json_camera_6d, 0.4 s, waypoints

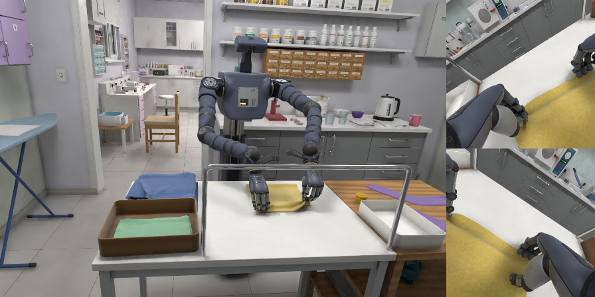R 173 242 1205, 9 93 35, 12 34 -93, 41, tips 15 19 125, 21 74 126, 4 75 125, -13 75 122, -28 77 109. L 356 218 1221, -18 94 29, -12 -31 94, 0, tips 16 -39 122, 20 -46 124, 4 -48 126, -13 -47 121, -28 -49 109. Base. Camera 614, 4 -95 -31
{"right": {"position": [0.173, 0.242, 1.205], "rotation": [0.988, -0.130, 0.083, 0.123, 0.337, -0.933], "gripper": 0.041, "thumb": [0.015, 0.019, 0.125], "index": [0.021, 0.074, 0.126], "middle": [0.004, 0.075, 0.125], "ring": [-0.013, 0.075, 0.122], "little": [-0.028, 0.077, 0.109]}, "left": {"position": [0.356, 0.218, 1.221], "rotation": [-0.977, -0.136, -0.166, -0.116, -0.314, 0.942], "gripper": 0.000, "thumb": [0.016, -0.039, 0.122], "index": [0.020, -0.046, 0.124], "middle": [0.004, -0.048, 0.126], "ring": [-0.013, -0.047, 0.121], "little": [-0.028, -0.049, 0.109]}, "base": [0.000, 0.000, 0.000]}

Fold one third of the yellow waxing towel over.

{"right": {"position": [0.173, 0.246, 1.210], "rotation": [0.988, -0.131, 0.083, 0.124, 0.342, -0.931], "gripper": 0.023, "thumb": [0.015, 0.029, 0.124], "index": [0.021, 0.066, 0.125], "middle": [0.004, 0.066, 0.125], "ring": [-0.013, 0.066, 0.122], "little": [-0.028, 0.068, 0.109]}, "left": {"position": [0.356, 0.219, 1.220], "rotation": [-0.977, -0.136, -0.166, -0.116, -0.315, 0.942], "gripper": 0.000, "thumb": [0.019, -0.062, 0.111], "index": [0.019, -0.031, 0.116], "middle": [0.005, -0.038, 0.121], "ring": [-0.013, -0.047, 0.121], "little": [-0.028, -0.049, 0.109]}, "base": [0.000, 0.000, 0.000]}
